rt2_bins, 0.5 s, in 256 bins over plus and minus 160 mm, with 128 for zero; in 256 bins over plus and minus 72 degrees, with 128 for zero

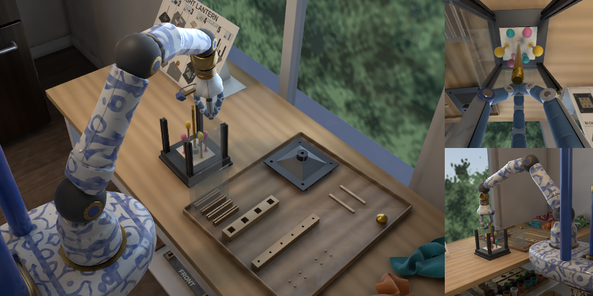R 545 171 166, 8 0 -100, 53 85 4, 1, tips 0 -9 146, 7 3 146, -8 5 147. Base. Camera -152 -791 1135, 45 58 -68, 79 -61 0

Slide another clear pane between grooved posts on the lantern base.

0 128 127 125 128 128 128 255 128 121 131 136 128 131 117 137 136 128 128 128
